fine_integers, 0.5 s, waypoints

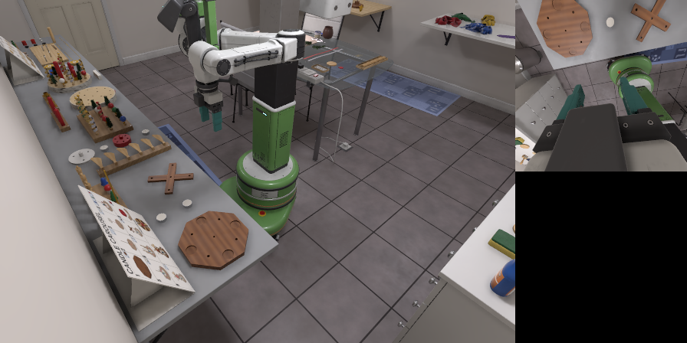R 464 312 1158, 0 0 -100, -1 -100 0, 68. Base. Camera 906 1107 1718, -48 -58 -66, -78 63 1
46370,31192,115796,31393,-87,34,6824,0,0,0

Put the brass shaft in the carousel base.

61880,28623,102750,31171,-3017,1211,3024,4,-6,0
